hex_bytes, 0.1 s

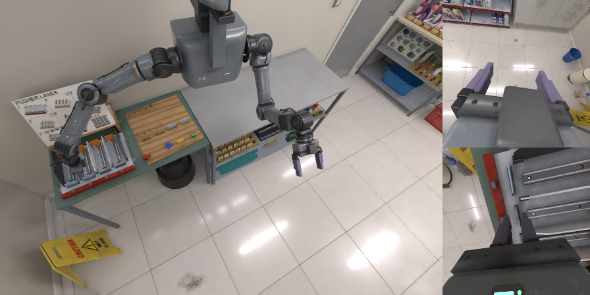R -782 1116 445, -22 97 -12, -47 0 88, 24. L 402 749 331, 26 62 -74, -94 0 -33, 94. Base. Camera 2075, 4 87 50, 100 -4 0

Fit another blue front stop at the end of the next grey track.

817808795800800800BF1800800800800800800000800800800
